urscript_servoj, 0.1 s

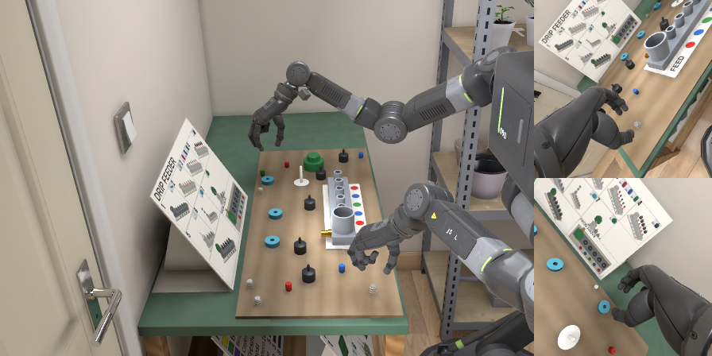R joints 52 23 2 70 32 -88 -24, 621 -362 147, 0 0 -100, 95 30 0, 37, tips 15 21 124, 24 73 126, 7 73 125, -10 40 66, -21 39 60. L joints 58 57 -73 130 42 -66 48, 390 146 83, 0 -1 -100, -88 47 0, 37, tips 15 -21 124, 24 -73 125, 6 -73 125, -10 -41 66, -21 -39 60. Torso joints 298. Base. Camera 565 1095 843, 4 -87 -49, -100 -1 -7
servoj([0.9083, 0.4062, 0.0275, 1.2272, 0.5652, -1.5390, -0.4132]) # right
rq_move(157) # right
set_thumb([0.015, 0.021, 0.124]) # right
set_index([0.024, 0.073, 0.126]) # right
set_middle([0.007, 0.073, 0.125]) # right
set_ring([-0.010, 0.040, 0.066]) # right
set_little([-0.021, 0.039, 0.060]) # right
servoj([1.0188, 0.9944, -1.2767, 2.2768, 0.7408, -1.1443, 0.8356]) # left
rq_move(157) # left
set_thumb([0.015, -0.021, 0.124]) # left
set_index([0.024, -0.073, 0.125]) # left
set_middle([0.006, -0.073, 0.125]) # left
set_ring([-0.010, -0.041, 0.066]) # left
set_little([-0.021, -0.039, 0.060]) # left
set_torso([0.298])
set_base([0.000, 0.000, 0.0000])

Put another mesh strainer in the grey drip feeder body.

rq_move(156) # right
set_thumb([0.015, 0.020, 0.124]) # right
set_index([0.024, 0.072, 0.125]) # right
set_middle([0.006, 0.073, 0.125]) # right
servoj([0.9989, 0.9918, -1.2850, 2.2613, 0.7177, -1.1264, 0.8327]) # left
rq_move(156) # left
set_thumb([0.015, -0.020, 0.124]) # left
set_ring([-0.010, -0.041, 0.065]) # left
set_base([0.000, 0.000, 0.0005])
